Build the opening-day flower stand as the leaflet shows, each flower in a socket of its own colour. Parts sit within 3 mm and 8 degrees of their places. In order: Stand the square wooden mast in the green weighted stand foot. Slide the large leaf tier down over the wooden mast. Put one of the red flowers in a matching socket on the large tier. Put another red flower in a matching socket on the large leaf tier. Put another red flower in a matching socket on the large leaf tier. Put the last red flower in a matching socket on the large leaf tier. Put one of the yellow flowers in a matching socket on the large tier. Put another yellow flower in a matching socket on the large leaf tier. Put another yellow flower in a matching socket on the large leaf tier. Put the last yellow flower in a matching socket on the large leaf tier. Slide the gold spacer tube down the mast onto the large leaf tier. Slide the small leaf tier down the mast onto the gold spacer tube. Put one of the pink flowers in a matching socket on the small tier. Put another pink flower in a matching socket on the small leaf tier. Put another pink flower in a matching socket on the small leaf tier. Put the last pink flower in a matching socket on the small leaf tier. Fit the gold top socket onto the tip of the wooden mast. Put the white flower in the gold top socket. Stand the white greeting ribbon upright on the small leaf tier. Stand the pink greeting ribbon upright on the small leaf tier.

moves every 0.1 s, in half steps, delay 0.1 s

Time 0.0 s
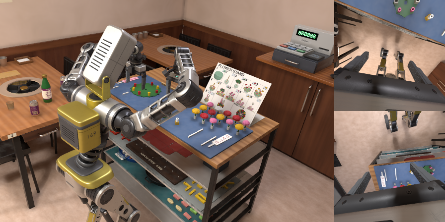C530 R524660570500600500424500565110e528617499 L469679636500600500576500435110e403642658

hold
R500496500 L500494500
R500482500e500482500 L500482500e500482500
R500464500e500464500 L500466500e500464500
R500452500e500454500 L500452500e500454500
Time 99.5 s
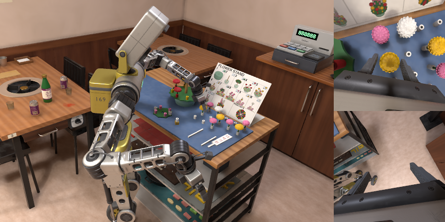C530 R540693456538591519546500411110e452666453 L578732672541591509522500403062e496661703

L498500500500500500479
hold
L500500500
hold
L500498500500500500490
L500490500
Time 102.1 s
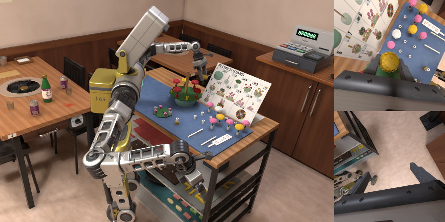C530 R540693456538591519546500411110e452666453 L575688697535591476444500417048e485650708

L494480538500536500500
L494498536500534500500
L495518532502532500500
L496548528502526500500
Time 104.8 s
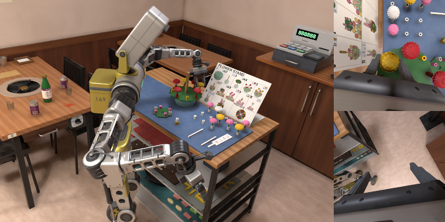C530 R540693456538591519546500411110e452666453 L574710709523591464415501448048e493654705

L500516500
L500508500
hold
hold
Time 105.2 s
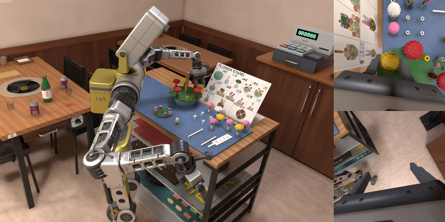C530 R540693456538591519546500411110e452666453 L574713709523591464415501448048e494655705

hold
hold
L500500500500500500510
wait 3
L500496500
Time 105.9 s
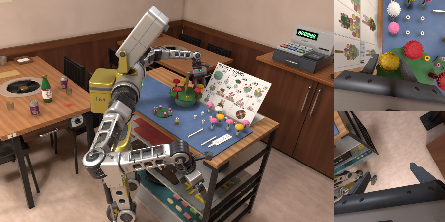C530 R540693456538591519546500411110e452666453 L574713709523591464415501448058e494655705

L500488500
L500470500
L500450500
L503440493500502500500
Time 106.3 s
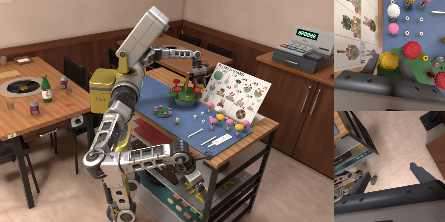C530 R540693456538591519546500411110e452666453 L574710709522591464415501448058e493655705

L508440480500504500500
L516458462500506500504
L526486441500508500500
L532510423500510500500
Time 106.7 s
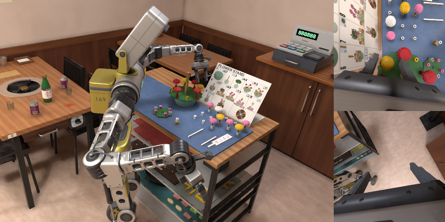C530 R540693456538591519546500411110e452666453 L575698705522591464413501450061e494652705

L536524414500512500500
L538528412500514500500
L537530410500514500500e542508478
L537530408500512500500
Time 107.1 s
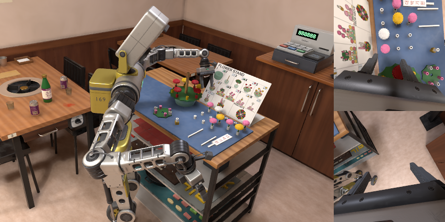C530 R540693456538591519546500411110e452666453 L583702688518591462409501458062e501655702

L537530410498512500500
L537532410498512500500
L537532410500512500500
L536530412502512500500
